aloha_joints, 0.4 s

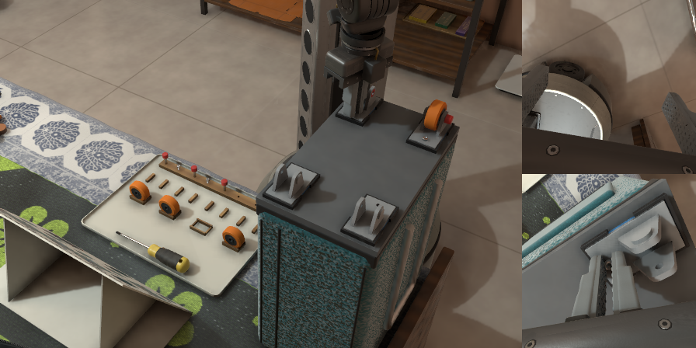R joints 111 31 -113 133 -69 5 167, 403 -211 902, 0 -1 -100, -37 93 -1, 8. L joints 54 96 -122 123 -25 -26 11, 131 525 674, 0 -1 -100, 100 4 0, 110. Torso joints 673. Base. Camera 1200 -598 1560, -70 20 -68, 27 96 0
[0.941, 1.678, -2.126, 2.140, -0.438, -0.455, 0.189, 1.00, 1.935, 0.541, -1.978, 2.313, -1.213, 0.087, 2.915, 0.07, 0.673, 0.000, 0.000, 0.000]

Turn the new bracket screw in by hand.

[0.942, 1.680, -2.124, 2.142, -0.442, -0.455, 0.190, 1.00, 1.945, 0.542, -1.981, 2.314, -1.208, 0.092, 2.309, 0.21, 0.672, 0.000, 0.000, 0.000]
